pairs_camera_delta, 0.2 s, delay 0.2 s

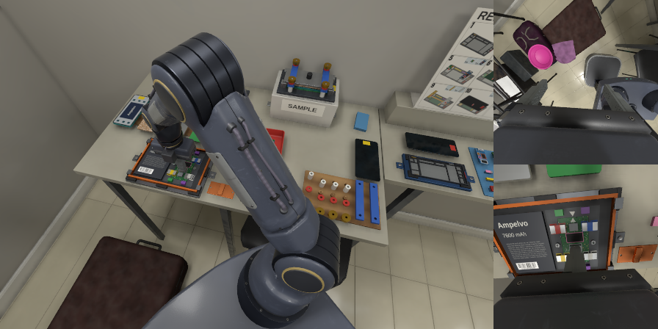R -207 4 769, 0 57 82, 97 20 -14, 0. L -507 228 218, 0 57 82, 81 -49 33, 110. Base. Head -36 56. Camera 674, 0 -56 -83

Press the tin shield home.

R: position x=+0 y=+2 z=+3 | L: rotation rx=+0.0 ry=-0.1 rz=+0.0
